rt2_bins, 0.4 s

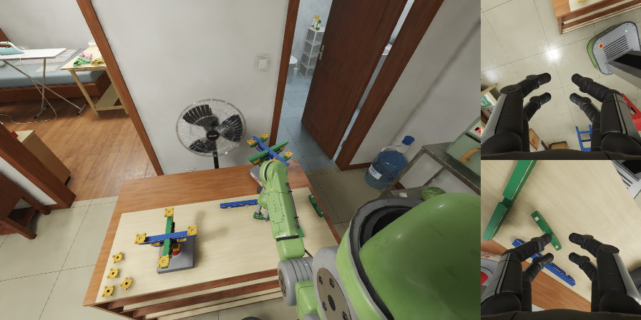R 447 -316 953, 0 0 -100, -49 87 0, 26, tips 18 -21 147, 18 21 147, -18 21 147, -18 -21 147. L 328 499 1045, 0 0 -100, -55 -84 0, 31, tips 18 24 146, 18 -23 146, -18 -24 147, -18 24 146. Base. Head -25 45. Camera 106 -34 1688, 64 -30 -70, -42 -91 0

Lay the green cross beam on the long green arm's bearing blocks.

0 127 87 108 127 128 69 202 128 128 128 128 128 128 128 128 128 128 128 128 128 128 128 128 128 128 191 128 128 128 128 128 128 128 128 128 128 128 128 128 128 128 128 128
